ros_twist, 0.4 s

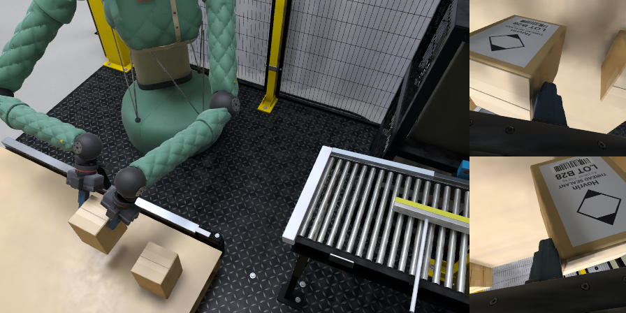R 655 -428 387, 53 -36 -76, 66 75 10, 0. L 752 -342 385, 2 -47 -88, 77 58 -28, 0. Camera 1376 -162 1377, -59 22 -77, 34 94 1

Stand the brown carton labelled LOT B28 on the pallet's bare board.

right_twist: {linear: {x: -0.016, y: -0.071, z: -0.189}, angular: {x: 0.01, y: 0.01, z: -0.02}}
right_gripper: {position: 0.000}
left_twist: {linear: {x: -0.017, y: -0.071, z: -0.191}, angular: {x: -0.02, y: 0.00, z: -0.01}}
left_gripper: {position: 0.000}
